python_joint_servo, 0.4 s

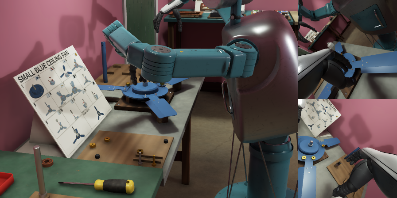R joints 150 67 -88 129 98 -85 51, 468 -230 273, 0 0 -100, 97 26 0, 86, tips 15 -4 124, 21 97 125, 4 98 125. L joints 119 45 -87 97 129 -80 -62, 513 146 152, 0 0 -100, 39 92 0, 28, tips 15 -26 124, 24 -68 126, 6 -69 126. Torso joints 95. Base. Camera 146 1512 616, 22 -91 -36, -97 -23 -2
right.servo_j([2.618, 1.165, -1.532, 2.258, 1.717, -1.485, 0.882])
right.gripper.move(0.086)
right.move_thumb(0.015, -0.004, 0.124)
right.move_index(0.021, 0.097, 0.125)
right.move_middle(0.004, 0.098, 0.125)
left.servo_j([2.072, 0.793, -1.515, 1.687, 2.254, -1.397, -1.081])
left.gripper.move(0.028)
left.move_thumb(0.015, -0.026, 0.124)
left.move_index(0.024, -0.068, 0.126)
left.move_middle(0.006, -0.069, 0.126)
torso.move(0.095)
base.move(0.000, 0.000, 0.000)

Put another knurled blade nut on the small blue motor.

right.servo_j([2.617, 1.164, -1.533, 2.258, 1.715, -1.485, 0.883])
right.gripper.move(0.087)
right.move_thumb(0.015, -0.005, 0.124)
right.move_index(0.021, 0.096, 0.125)
left.servo_j([2.080, 1.104, -1.519, 1.779, 2.133, -1.272, -0.808])
